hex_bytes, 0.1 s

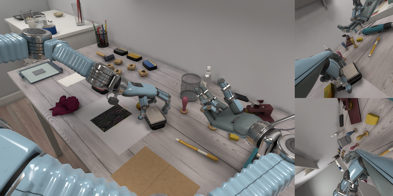R 168 305 454, -55 -69 48, -16 64 75, 108, tips 16 23 126, 26 155 127, 7 155 127, -9 63 72, -20 61 63. L 8 475 546, 3 100 -7, -93 0 -37, 81, tips 16 -40 127, 25 -138 127, 7 -138 127, -10 -64 70, -21 -61 62. Camera 1268, -2 60 80, 100 3 0

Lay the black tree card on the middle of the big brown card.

80080080080080080000080080080080080080080080080080080080080080080080580B7B88008007F2204800800800800800800800800800800800800800800800
